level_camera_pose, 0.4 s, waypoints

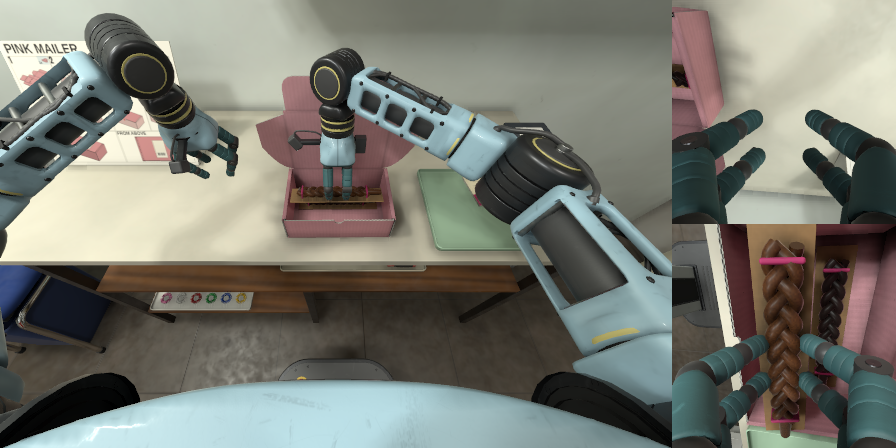R 4 410 366, 0 99 -16, -1 16 99, 23, tips 18 -19 130, 19 20 130, -19 20 131, -19 -19 131. L -239 349 377, 0 97 24, -100 3 -9, 33, tips 19 25 131, 19 -25 131, -19 -24 131, -19 25 131. Base. Head 0 56. Camera 1280, 0 83 55, 100 0 0
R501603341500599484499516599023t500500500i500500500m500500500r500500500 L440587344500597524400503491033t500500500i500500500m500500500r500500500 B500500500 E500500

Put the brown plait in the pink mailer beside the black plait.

R501619341500599484499516599008t500508497i500485495m500484494r500515494 Li500500499m500499500
